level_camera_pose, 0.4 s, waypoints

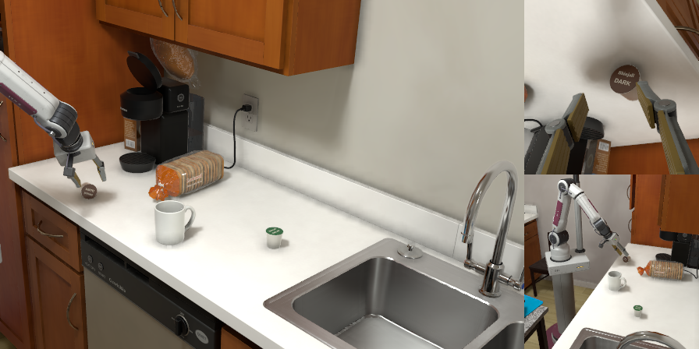R -458 738 1718, 9 81 58, -95 24 -18, 61. Camera 819, 2 38 93, 100 -6 0
R386685679509581558405524482061

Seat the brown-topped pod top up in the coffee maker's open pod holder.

R386686677492583555414522455061
